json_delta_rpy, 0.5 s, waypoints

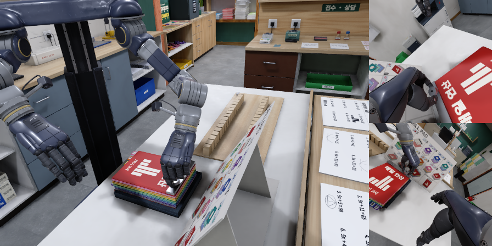R 605 -78 201, 1 0 -100, 73 69 0, 96, tips 15 -12 123, 21 106 124, 4 106 125, -13 107 122, -28 104 102. L 629 180 88, 1 1 -100, -69 73 0, 10, tips 16 -30 124, 16 -64 126, 7 -45 62, -10 -43 56, -22 -41 51. Base. Camera 1156 35 562, -83 29 -48, 36 93 -6

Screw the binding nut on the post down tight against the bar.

{"right": {"position": {"x": -0.3, "y": 0.0, "z": 0.4}, "rotation": {"roll": -0.1, "pitch": 0.3, "yaw": -0.6}, "thumb": {"thumb_x": 0.0, "thumb_y": 0.1, "thumb_z": 0.0}}, "left": {"position": {"x": -2.3, "y": -0.9, "z": 1.4}, "rotation": {"roll": -0.7, "pitch": 0.4, "yaw": -27.2}, "grip": 0.00, "thumb": {"thumb_x": 2.0, "thumb_y": -18.2, "thumb_z": -5.8}, "index": {"index_x": 3.2, "index_y": 22.9, "index_z": -8.7}, "middle": {"middle_x": 0.0, "middle_y": 0.0, "middle_z": -0.1}, "ring": {"ring_x": 0.2, "ring_y": 0.3, "ring_z": 0.0}, "little": {"little_x": 0.6, "little_y": 0.8, "little_z": 0.2}}, "base": {"forward": -0.2, "left": 0.2, "turn_left": 0.0}}
